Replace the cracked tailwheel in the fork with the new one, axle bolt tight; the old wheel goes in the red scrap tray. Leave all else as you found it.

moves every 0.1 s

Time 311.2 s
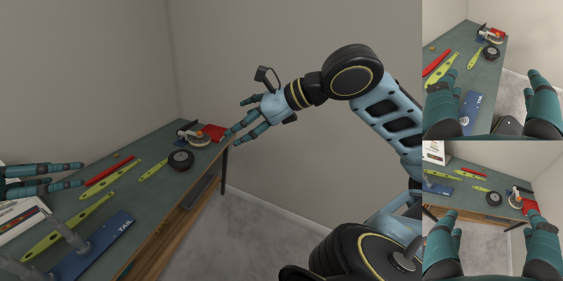C532 R520539339440561551542470586112t519434631i519566631m481566631r481434631e610551288 L413557308537551578593476472112t519566631i519434631m481434631r481566631e379570201 E467532

R500499499 L500499499
R500498499 L500497499
R500492499e500493500 L500492499e500493500
R500485499e500485500 L501485499e500485500
R500476498e500477501 L501476499e500477500
R501468498e499472503 L501468498e500471502
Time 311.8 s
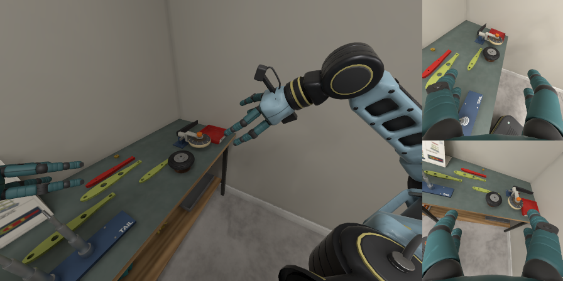C532 R520538339440561551542470586112t519434631i519566631m481566631r481434631e610551288 L413557308537551578593476472112t519566631i519434631m481434631r481566631e379570202 E467532

R501464498e498470505 L500464498e500469503
R500465499e498469504 L500466499e500469502
R500468499e499470502 L500468499e500470501
R500470499e500470501 L500470499e500471500
R500469498e500470500 L500469498e500470500
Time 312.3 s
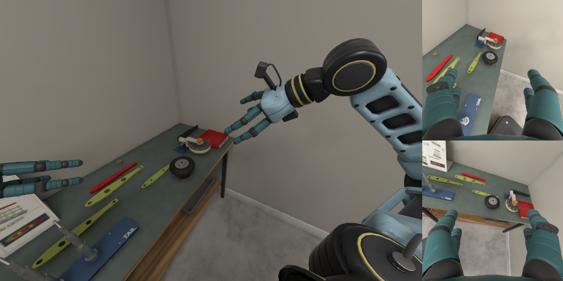C532 R520537339440561551542470586112t519434631i519566631m481566631r481434631e609551289 L413555308537551578593476472112t519566631i519434631m481434631r481566631e379569202 E467532

R501470498e500471500 L501470498e500471500
R501470499e500471501 L501470499e500471501
R500470499e500470500 L500470499e500470500
R500470499e500470500 L500470499e500470500
R500472499e501470499 L500472499e500471499
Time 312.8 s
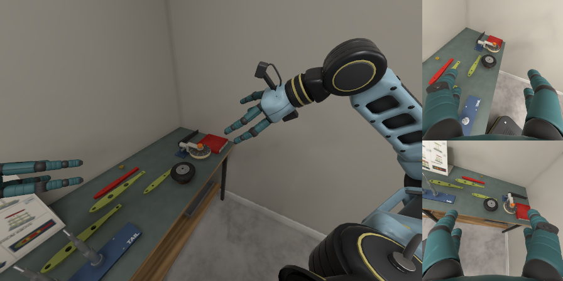C532 R520537339440561551542470586112t519434631i519566631m481566631r481434631e609551289 L413555308537551578593476472112t519566631i519434631m481434631r481566631e379569202 E467532

R500477498e503471494 L500477498e500473497
R500484498e502479494 L500484498e501481498
Le500489498
hold
hold
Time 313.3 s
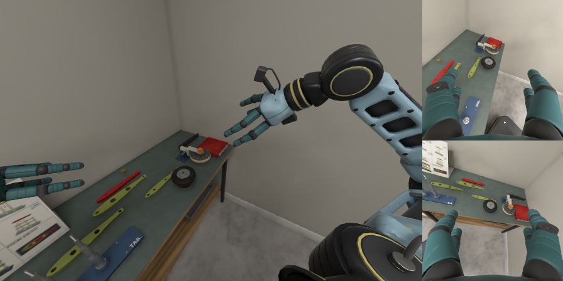C532 R520539339440561551542470586112t519434631i519566631m481566631r481434631e610551288 L413557308537551578593476472112t519566631i519434631m481434631r481566631e379570201 E467532

hold
L501499499
hold
Rt500502500i500498500m500498500r500502500 Lt500498500i500503500m500503500r500497500
R498502502503497497500t500512500i500488500m500488500r500512500 L501502499500500501500t500488500i500512500m500512500r500488500
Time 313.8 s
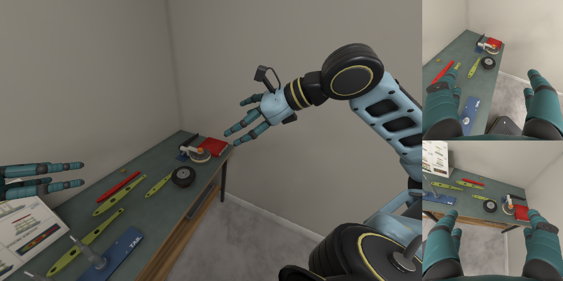C532 R520539339440561551542470586112t519434631i519565631m481565631r481435631e610551288 L413557308537551578593476472112t519566631i519434631m481434631r481566631e379570201 E467532

R494507507507494492500 L502505500499501503500t500488500i500512500m500512500r500488500
R486516514513487485500t500511500i500489500m500489500r500511500 L504511500499502505500t500489500i500511500m500511500r500489500
R479524521520481478500t500511499i500490499m500490499r500510499 L506516501498503508500t500489500i500511500m500511500r500489500
R472534526526473472500t500511500i500489500m500489500r500511500 L508521501497504510500t500489500i500511500m500511500r500489500
R466542528531466467500t500511500i500489500m500489500r500511500 L509525501496505512500t500489500i500511500m500511500r500489500
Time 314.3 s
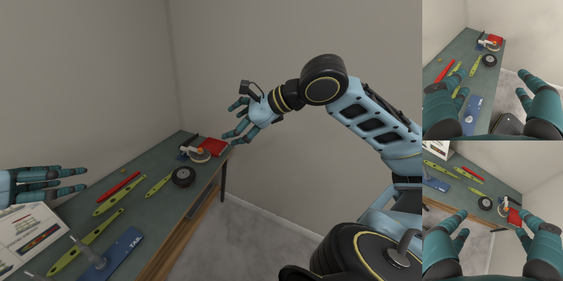C532 R515545345443564552519449584080t519453631i519549631m481549631r481451631e607551294 L414561308535555576594482470080t519548631i519451631m481451631r481549631e379570202 E467532

R462549526534461465500t500510500i500488500m500488500r500512500 L510527500496506513500t500489500i500511500m500511500r500489500
R459554523535458464500t500505500i500496500m500496500r500504500 L510527500496506514500t500489500i500511500m500511500r500489500
R459557518535457465500t500504500i500496500m500496500r500504500 L510527499496507514500t500488500i500511500m500511500r500489500
R459560513535456465500i500498500m500498500r500502500 L510526499497507514500t500489500i500511500m500511500r500489500
R459561507535455467500t500509499i500486499m500486499r500514499 L510526498497507514500t500495500i500506500m500506500r500494500
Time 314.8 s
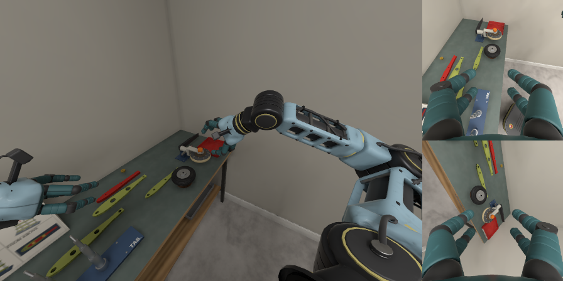C532 R500565354447567551451426546062t519462631i519540631m481540631r481460631e599554306 L418572308530564570593497463048t519531631i519466631m481466631r481534631e380571205 E467532

R459563502534454469500t500502500i500498500m500498500r500502500 L510524498497506514500t500496500i500505500m500505500r500495500
R461563496534454470500t500499500i500499500m500499500r500501500 L510523498497506514500t500498499i500503499m500503499r500497499
R462564491534454472500r500496500 L510523498497506514500t500492498i500511498m500511498r500489498
R464564485534455474500t500498500e481520515 L510522498497507513500t500498499i500503499m500503499r500497499
R466563480534456475500e481519514 L510521497497507513500t500501500i500501500m500501500r500499500
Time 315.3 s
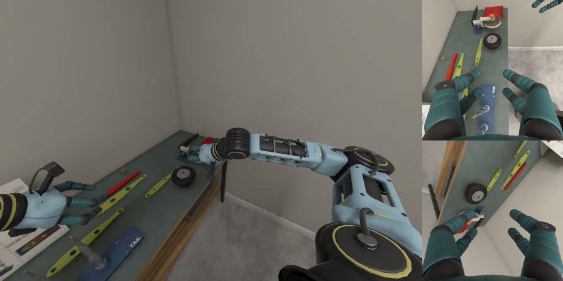C532 R485590354444567548418449474057t519463631i519536631m481536631r481464631e591561314 L422582308524572566588512455032t519523630i519475630m481475630r481525630e380573207 E467532

R469562474534457477500 L509520497497507513500
R471560470534457478500 L509519497498507513500
R474558466534458479500 L510518496498507513500
R477556463534460480500 L510517496498506513500
R480553460535461481500 L509516496498506513500
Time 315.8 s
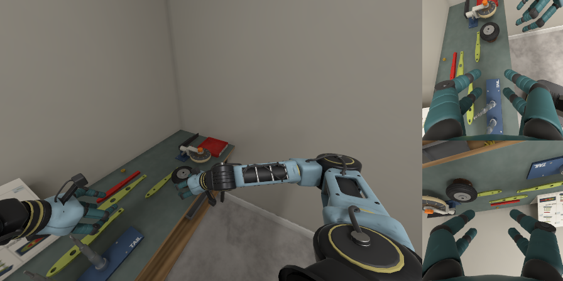C532 R474613344437564544440497420057t519463631i519536631m481536631r481463631e584569318 L425589307517577562581525447037t519527631i519473631m481473631r481527631e381573210 E467532

R482550458535463482500 L509516496498506512500
R486546456535464482500 L509514497498506512500
R488543455535466482500 L509514496498506512500
R492539454536468482500 L509513496499506512500
R495537453536470482500 L510512496499506512500
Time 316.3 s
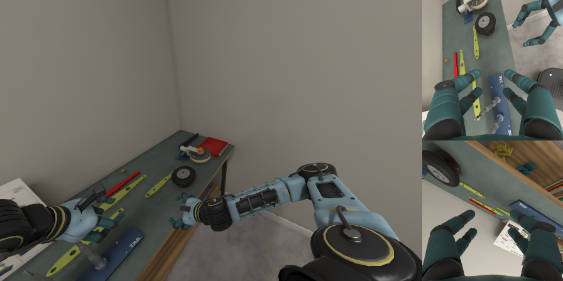C532 R468631328433560542487547413057t519463631i519536631m481536631r481463631e577579319 L428595306508580559571536440037t519527631i519473631m481473631r481527631e382574214 E467532

R498533453536471481500 L509511496499506512500
R500530453536472480500 L509509496499506512500
R503526457534475480500e477517501 L509509496499506511500
R505522461531478481500 L508507496499505510500
R506516468526482484500 L507506497500504508500
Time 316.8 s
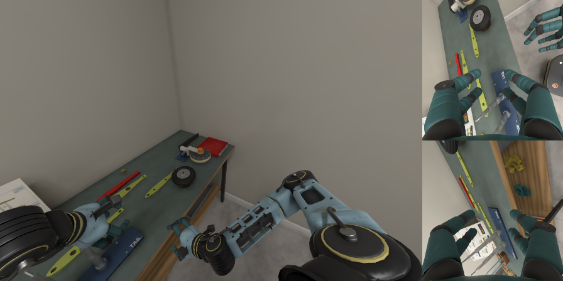C532 R467643311432558546531578446057t519463631i519537631m481536631r481463631e569587319 L431600305501582558560546434037t519527631i519473631m481473631r481527631e383575217 E467532

R505512475521486487500 L505504497500503506500
R504507483514491491500
hold
hold
L501500499
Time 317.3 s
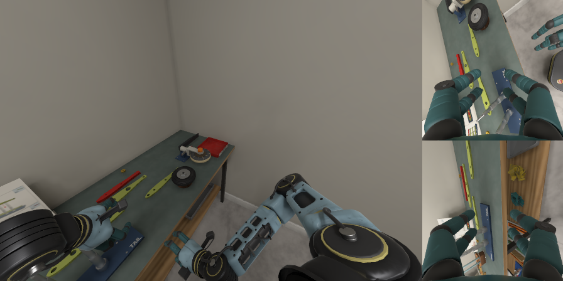C532 R469646305433557548546582467057t519463631i519537631m481536631r481463631e565590319 L432601304498582558556549433037t519527631i519473631m481473631r481527631e383575218 E467532

hold
hold
hold
hold
L501499498
R501500498
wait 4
Re506505496
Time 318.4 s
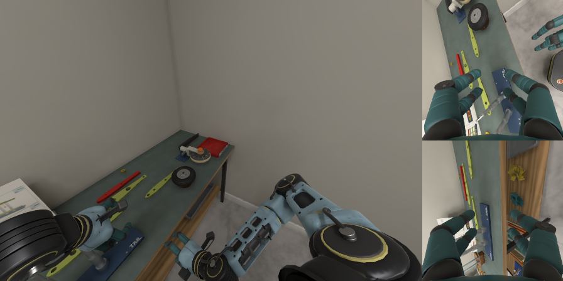C532 R469646305433557548546582467057t519463631i519537631m481536631r481463631e565590319 L432601304498582558556549433037t519527631i519473631m481473631r481527631e383575218 E467532

R500499499e515514486
Re522522477
Re525526470
Re525526467
Re524525464
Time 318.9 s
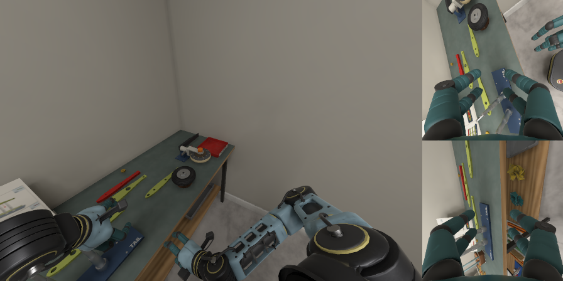C532 R468646304434558548547582466057t519463631i519537631m481536631r481463631e572597311 L432601304498582558556549433037t519527631i519473631m481473631r481527631e383575218 E467532

Re522525461
Re520524459
Re518524456
Re516523453
Re513522450
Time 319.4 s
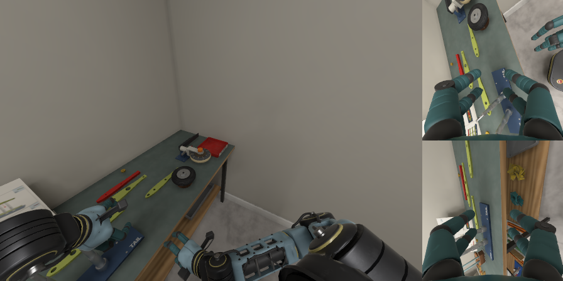C532 R468646305433558547547582466057t519463631i519537631m481536631r481463631e579606296 L432601304498582558556549433037t519527631i519473631m481473631r481527631e383575218 E467532

R502500500e509516460
Re505509474
hold
L501500499
R500500499500500500500
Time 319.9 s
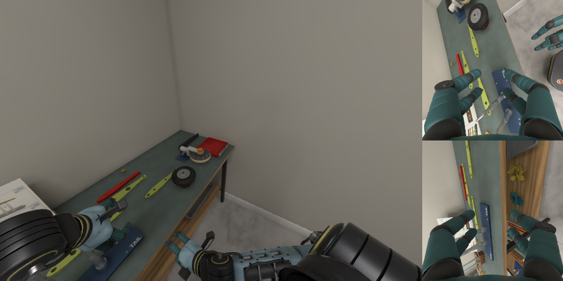C532 R469646305433557548546582467057t519463631i519537631m481536631r481463631e581610286 L432601304498582558556549433037t519527631i519473631m481473631r481527631e383575218 E467532

hold
hold
B500499500
B502496501
B505490503
B509483505
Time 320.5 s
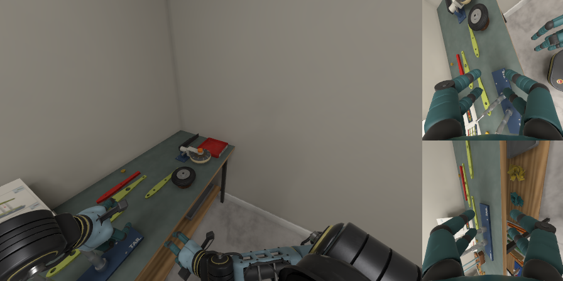C532 R469646305433557548547582467057t519463631i519537631m481536631r481463631e582611287 L432601305498582558556549433037t519527631i519473631m481473631r481527631e384575219 E467532

R502500502 B513476506
B516469507
B519463509
B522458511
B525453512
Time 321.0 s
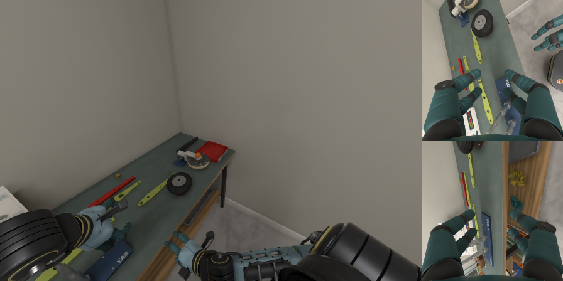C532 R469646305433557548547582467057t519463631i519537631m481536631r481463631e581610286 L432601305498582558556549433037t519527631i519473631m481473631r481527631e383575219 E467532

B527448513
B529444514
B531441515
B532438515
B533436516
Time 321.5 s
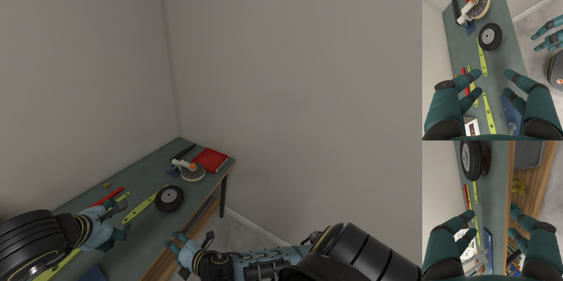C532 R469646305433557548547582467057t519463631i519537631m481536631r481463631e581611286 L432601304498582558556549433037t519527631i519473631m481473631r481527631e383575219 E467532

B535435517
B535434517
B535433516
B535434516
B534436516
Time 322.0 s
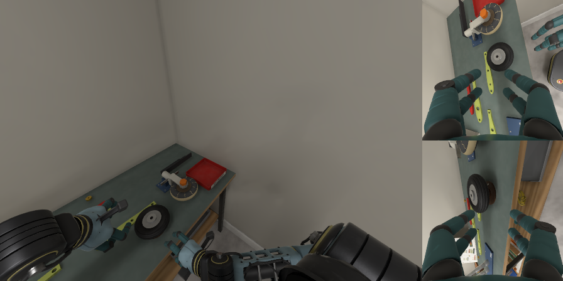C532 R469646305433557548547582467057t519463631i519537631m481536631r481463631e581610286 L432601304498582558556549433037t519527631i519473631m481473631r481527631e383575218 E467532

B533438516
B531440515
B530443515
B528447514
B525452512
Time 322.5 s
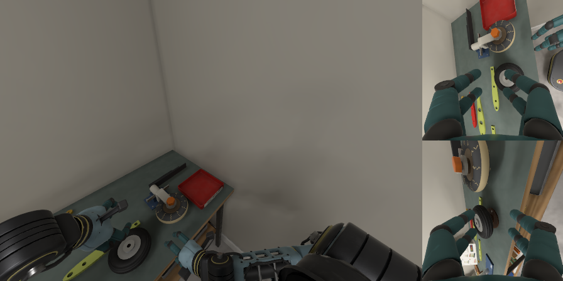C532 R469646305433557548547582466057t519463631i519537631m481536631r481463631e581610285 L432601304498582558556549433037t519527631i519473631m481473631r481527631e383575218 E467532

B522457510
B519463509
B516469508
B513475507
B510481505
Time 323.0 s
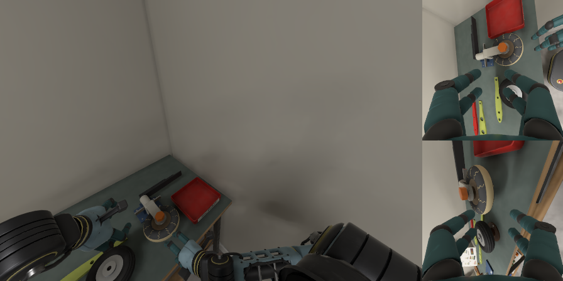C532 R468646304433557548547582466057t519463631i519537631m481536631r481463631e581610285 L432601304498582558556549433037t519527631i519473631m481473631r481527631e383575217 E467532

B506488503
B503494501
hold
hold
hold
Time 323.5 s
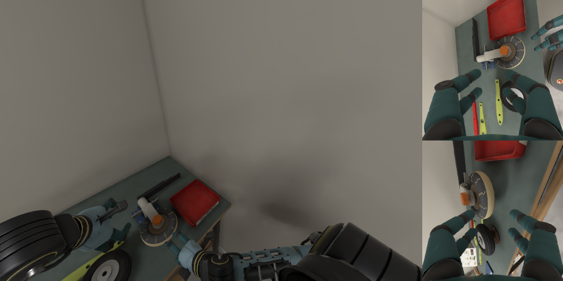C532 R469646305433557548547582467057t519463631i519537631m481536631r481463631e581610286 L432601304498582558556549433037t519527631i519473631m481473631r481527631e383575218 E467532

hold
hold
hold
hold
hold
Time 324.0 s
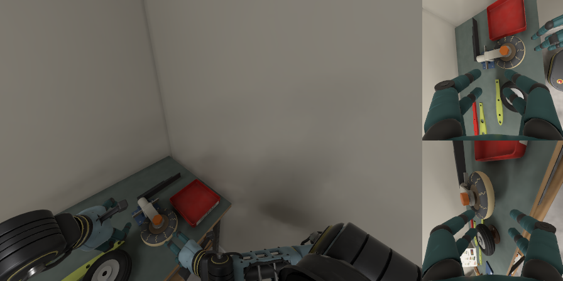C532 R469646305433557548547582467057t519463631i519537631m481536631r481463631e581610286 L432601304498582558556549433037t519527631i519473631m481473631r481527631e383575218 E467532

E507503
E530514
E562530
E592545
E606552
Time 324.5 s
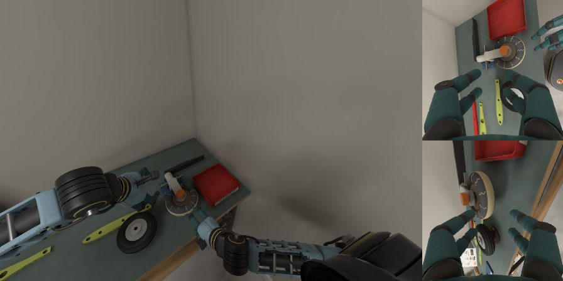C539 R489643311448557563537582456057t519463631i519537631m481536631r481463631e593608264 L454598320513582556537549421037t519527631i519473631m481473631r481527631e385572249 E482539

E600548
E573535
hold
hold
hold
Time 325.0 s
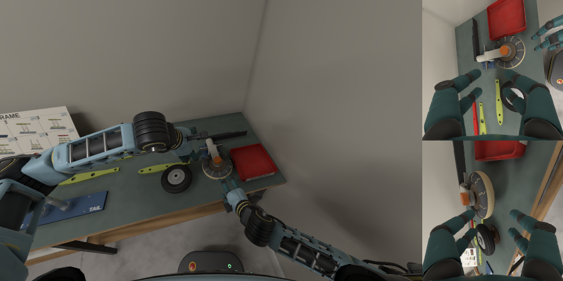C548 R515640312469557576521582447057t519463631i519537631m481536631r481463631e600605235 L484595331529582550511549413037t519527631i519473631m481473631r481527631e397569285 E500548

hold
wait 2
L501501500499501501500i500501500m500501500r500499500
L509509505495503504500t500498500i500504500m500504500r500496500
L518519510490506508500t500494499i500510498m500510498r500490498
L526527515486509512500t500498500i500504500m500504500r500496500
